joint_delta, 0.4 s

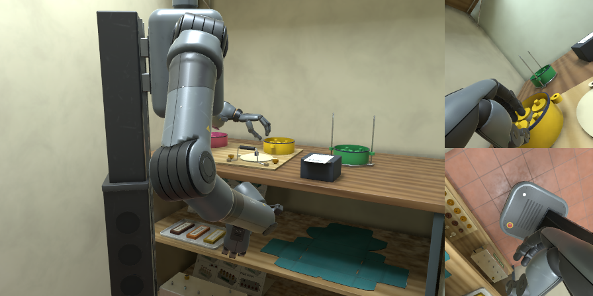R joints -14 45 -51 106 -128 43 -45, 190 -6 752, 14 92 -36, -29 -31 -91, 35, tips 17 21 124, 26 72 125, 6 73 124, -15 73 121. L joints -3 63 -9 33 -19 69 66, 428 671 926, 48 -19 -86, -80 31 -52, 21, tips 17 -28 123, 25 -65 124, 6 -65 125, -14 -66 121. Torso joints 747. Base. Camera -8 -1023 1244, 14 97 -21, 99 -15 -1

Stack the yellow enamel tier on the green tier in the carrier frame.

R499500500500500499500499t500500500i500500500m500500500r500500500 L582467444383498551463501t500501500i500500500m500500500r500500500 B500500500
